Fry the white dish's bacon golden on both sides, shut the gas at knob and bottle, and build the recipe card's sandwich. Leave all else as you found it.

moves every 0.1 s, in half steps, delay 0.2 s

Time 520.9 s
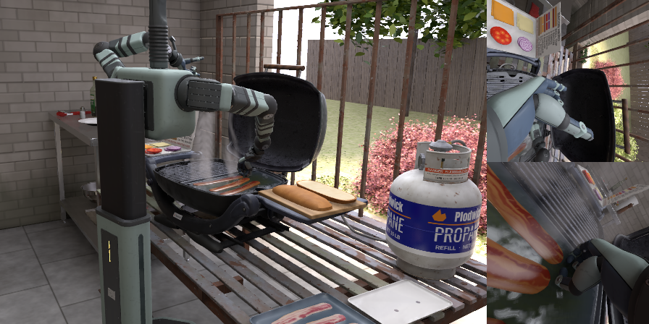C514 R505636741500600500435501576006t515526590i515553592m505537562r492534556e521548666 L452519770593499536523424440060t513510603i513411604m505464562r492466555e354504742

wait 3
Ri499500500
hold
R499500496
hold
hold
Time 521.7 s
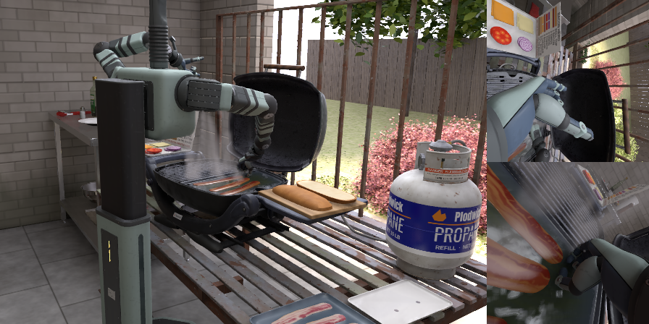C514 R505636741500600500435501576006t515526590i515553592m505537562r492534556e521548666 L452519770593499536523424440060t513510603i513411604m505464562r492466555e354504742

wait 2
R495500493
R490500489
R488500488
R486498490
R486498488
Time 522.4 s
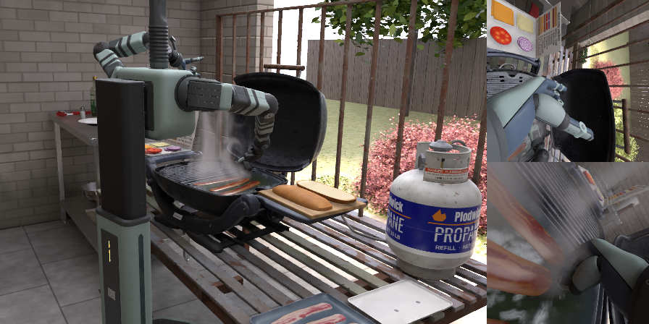C514 R503636740500600500435501576006t515526590i515553591m505537562r492534556e522547665 L452519770593499536523424440060t513510603i513411604m505464562r492466555e354504742

R488500488
R488500488
R488498488
R488498490
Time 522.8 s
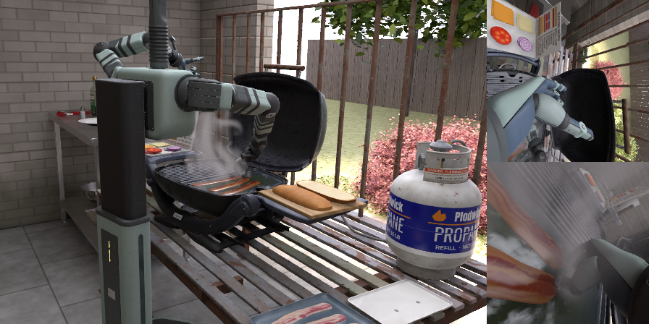C514 R501636738500600500435501576006t515526590i515553591m505537562r492534556e523546664 L452519770593499536523424440060t513510603i513411604m505464562r492466555e354504742

R486500490
R486500488
R488498488
R488498488
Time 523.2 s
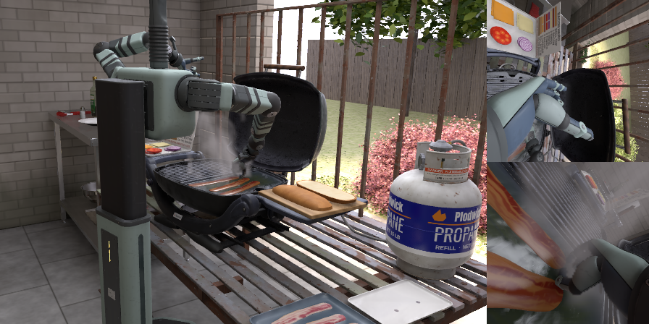C514 R498636736500600500435501576006t515526590i515553591m505537562r492534556e524546663 L452519770593499536523424440060t513510603i513411604m505464562r492466555e354504742

R488500490
R486500488
R484500487
R481500485
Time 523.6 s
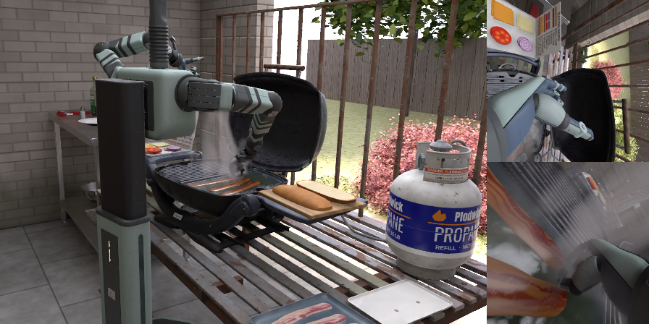C514 R496635735501600500435501576007t513525591i515554592m505537562r492534556e525545662 L453519770593500536523424440060t513510603i513411604m505464562r492466555e354504742

R486500486
R492500491
hold
hold
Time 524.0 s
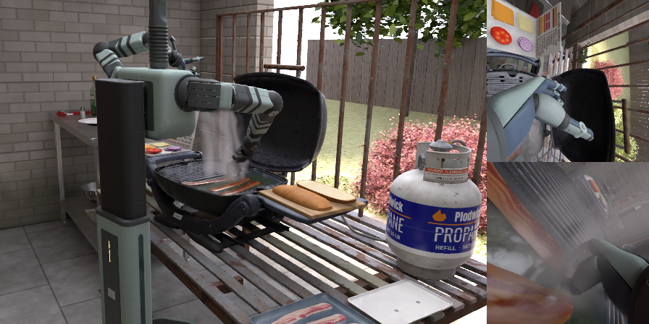C514 R493636733501600500435501576007t514526591i515553592m505537562r492534556e526545662 L452519770593499536523424440060t513510603i513411604m505464562r492466555e354505742

hold
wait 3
R502482500
R506464497
R516452485502500502500
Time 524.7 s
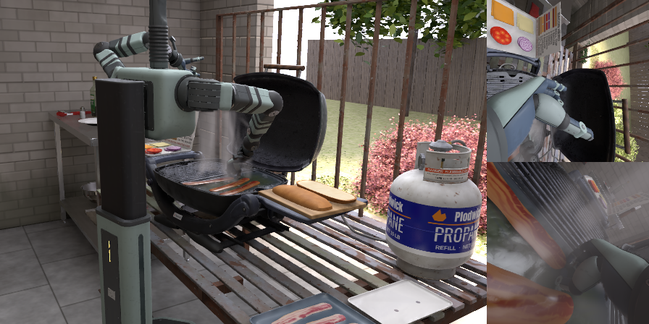C514 R493635733500600499435501576007t514526591i515553592m505537562r492534556e526544662 L452519770593499536523424440060t513510603i513411604m505464562r492466555e354504742

R527448467505500503500
R542446446507500505500
R553448428507500505500
R556450422507500507500e549470407
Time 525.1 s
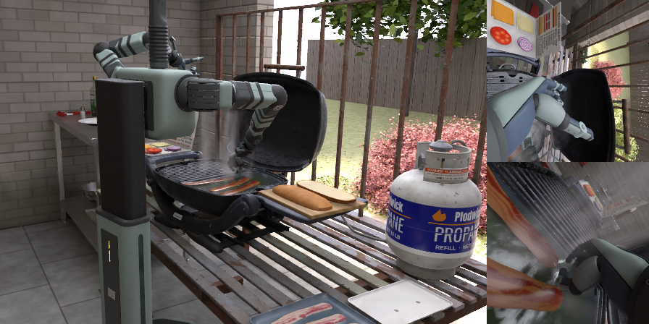C514 R499624727499600502435497576006t515526590i515553592m505537562r492534556e533536653 L452519770593499536523423440060t513510603i513411604m505464562r492466555e354504742

R554450422507500507500e541472404
R554450424505498507500e531476406
R554450426505498507500e521474409
R552452426507500507500e515476406
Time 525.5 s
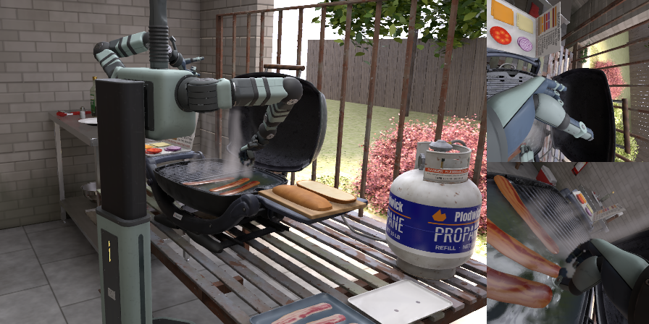C514 R511613710494599508435490575006t515526590i515553592m505537562r492534556e542529632 L453519769593499536523424440060t513510603i513411604m505464562r492466555e354505742

R549454429507500505500e507480412
R541464440505500505500e502488429
R528474459e500492451
R513486480500498502500
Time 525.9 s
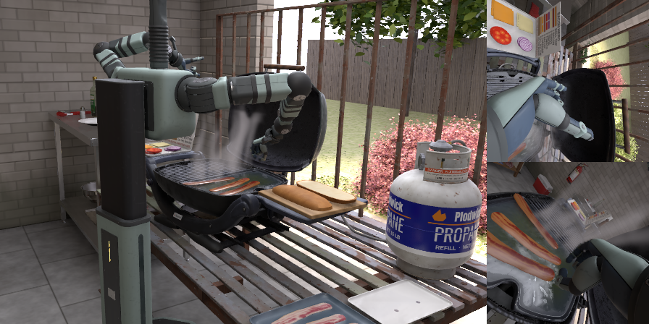C514 R521603696489599513436483575006t515526590i515553592m505537562r492534556e544524613 L453519769593499536523424440060t513510603i513411604m505464562r492466555e354505742

R503494495
hold
hold
hold
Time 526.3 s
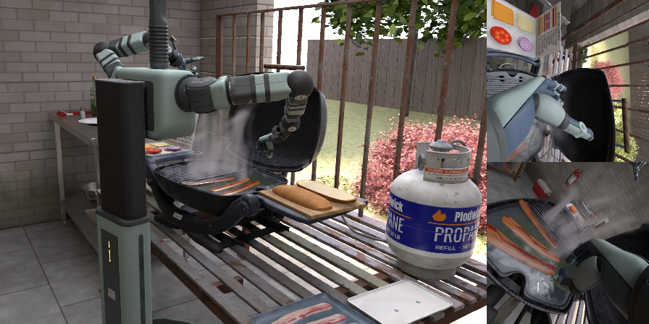C514 R523602694488598513435482574006t515526590i515553592m505537562r492534556e544524610 L453519770593500536523424440060t513510603i513411604m505464562r492466555e354505742

hold
hold
hold
hold
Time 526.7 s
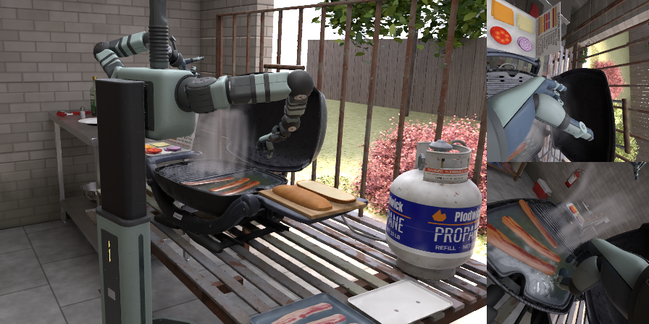C514 R523602694488598513435482574006t515526590i515553592m505537562r492534556e544524610 L453519769593499536523424440060t513510603i513411604m505464562r492466555e354505742

hold
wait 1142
R493512521500496498500
R485528545497492494500
R479542570495488493500
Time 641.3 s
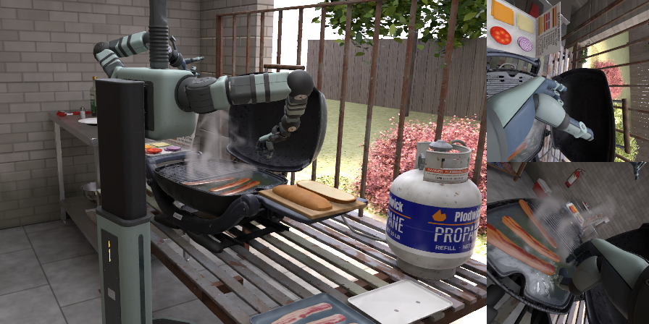C514 R523602694488598513435482574006t515526590i515553592m505537562r492534556e544524612 L453519769593499536523424440060t513510603i513411604m505464562r492466555e354505742

R474552586492484491500
R469556592492482491500
R469554592492482491500
R470552588494482491500
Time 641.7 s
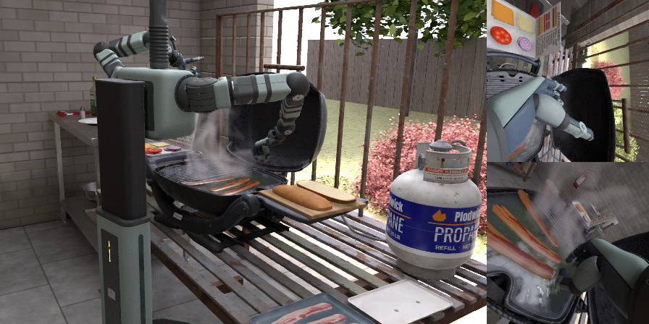C514 R518614713493600506426491566006t515526590i515553592m505537562r492534556e541528637 L453519770593500536523424440060t513510603i513411604m505464562r492466555e355504742

R473550582494482491500
R477542567496486490500
R484528547497490494500
R492514524
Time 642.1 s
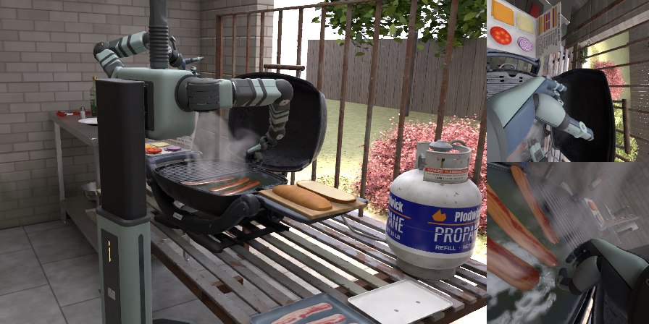C514 R512625731499600501417499556006t515526590i515553592m505537562r492534556e528537660 L452519770593500536523424440060t513510603i513411604m505464562r492466555e354505742

hold
hold
hold
hold
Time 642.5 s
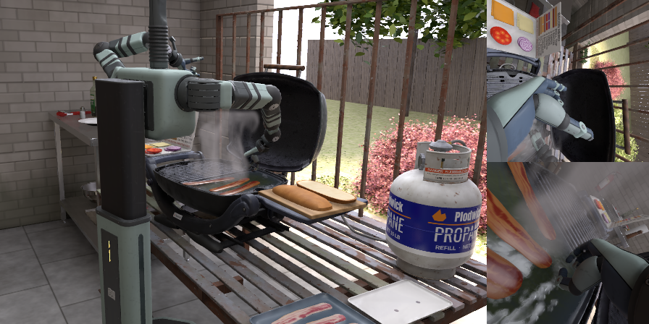C514 R511627734500600500416500554006t515526590i515553592m505537562r492534556e524540664 L452519770593499536523424440060t513510603i513411604m505464562r492466555e354504742

R500498500500500498500
hold
hold
hold
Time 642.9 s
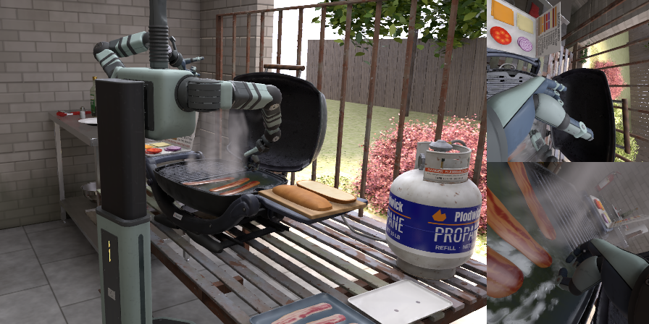C514 R511627734500600500416500554006t515526590i515553592m505537562r492534556e524540664 L452519770593499536523424440060t513510603i513411604m505464562r492466555e354505742

hold
hold
R499498496
hold
